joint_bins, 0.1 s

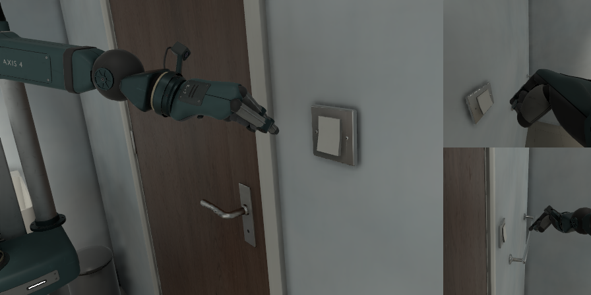R joints -37 13 89 10 52, 583 436 1273, 20 74 -64, 97 -6 23, 0, tips 21 44 80, 17 47 124, 6 44 74. Torso joints 599. Camera 1025 95 1418, -83 48 -28, 53 84 -11

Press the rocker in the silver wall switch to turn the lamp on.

127 130 135 112 141 0 128 128 128 128 128 128 128 128 128 128
